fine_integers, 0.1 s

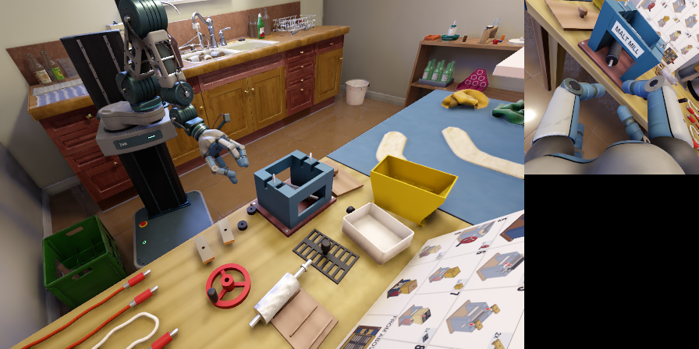R 556 334 74, 74 40 -53, 40 -91 -12, 37, tips 0 -28 157, 37 0 157, 0 28 157, -94 0 157. Base. Camera 1197 179 524, -75 28 -60, 41 91 -10
55566,33371,7351,-24781,-4395,-13172,3738,0,-2835,15719,3699,0,15748,0,2803,15702,-9377,0,15748,0,0,0

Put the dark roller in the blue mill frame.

56614,34941,6139,-23751,-5910,-14472,3730,0,-2896,15726,3730,0,15757,0,2795,15706,-9372,0,15753,1,0,0
